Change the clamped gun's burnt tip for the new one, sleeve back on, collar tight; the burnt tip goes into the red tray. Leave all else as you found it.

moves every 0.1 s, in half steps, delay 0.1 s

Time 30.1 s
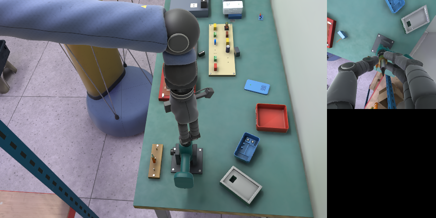C554 R492684365500600500527500404012t500483676i515515677m485519678e386579382

R496494500500434500500
R496496500500412500500e506486503
R495496498499404498500
R495494498499402498500e505480504
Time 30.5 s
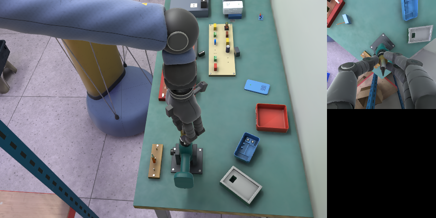C554 R491684365500600500566500425012t500483676i515514678m485519678e387573382

R496496497500402500500
R498496496500402500500
R498496496500402500500e510480506
R498496496500402500500
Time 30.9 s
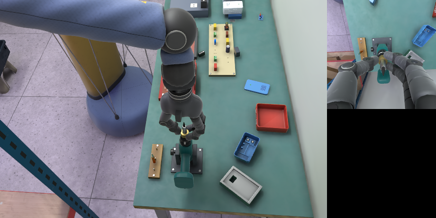C554 R491684365500600500599500488012t500483676i515515678m485519678e387569383

R500494496499404498500
R501496497499408498500
R503494496499412498500
R504494498500410500500
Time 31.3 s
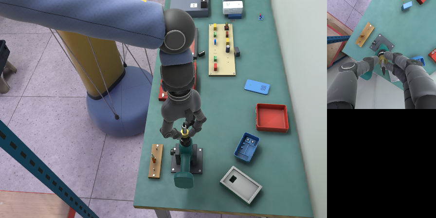C554 R490684364500600501583499556012t500483676i515515678m485519678e388565384

R504496498500406500500
R506496499499404498500
R504494500499400498500e519478510
R505494502499398498500
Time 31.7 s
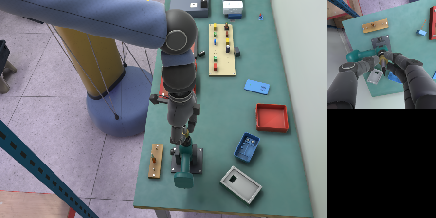C554 R491684363500600501529499596012t500483676i515515678m485520678e390562385

R506494503499398498500
R505494504499398498500e523474513
R505494504499398498500
R503494505499398498500
